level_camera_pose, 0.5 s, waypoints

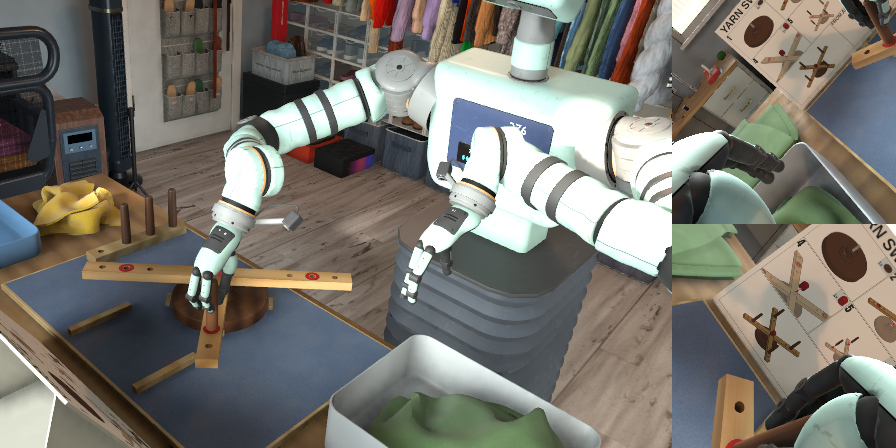R -129 550 769, -2 100 3, -53 1 -85, 9, tips 13 28 104, 17 51 104, 3 50 104. L 177 474 754, 0 100 0, 67 0 74, 81, tips 13 10 103, 18 -89 104, 3 -90 105. Base. Camera 678, 4 46 89, 100 -9 0
R468637442498600503447501415009t500500500i500500500m500500500 L544619439500600500567500574081t500500500i500500500m500500500 B500500500

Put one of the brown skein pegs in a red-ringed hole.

R468638442498600503447501415008i500500501m500500501 L544619438500600500567500575081
